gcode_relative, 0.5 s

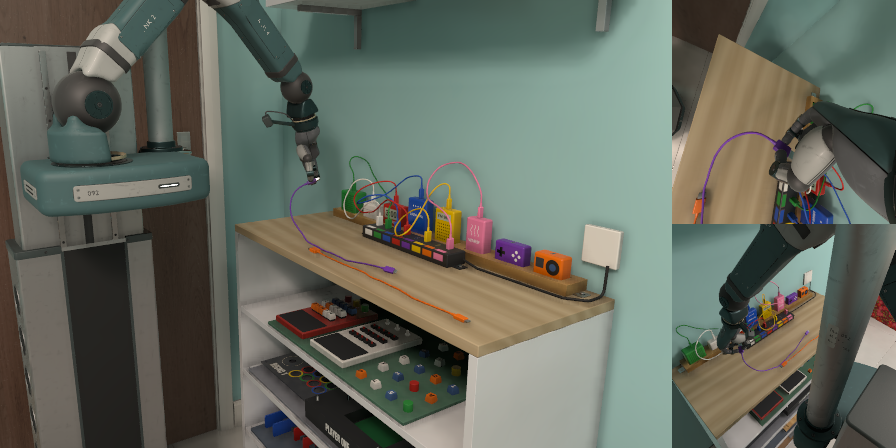R 14 521 130, 47 -8 -88, -69 59 -42, 4, tips 18 33 106, 18 60 108, 7 45 63. Base. Camera 1176 -270 376, -78 58 -24, 59 80 1

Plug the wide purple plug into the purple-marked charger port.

G91 G1 X0.0 Y0.0 Z0.0 A0.0 B0.0 C0.0 S0.0
M100 (base) 5.8 0.0 0.0
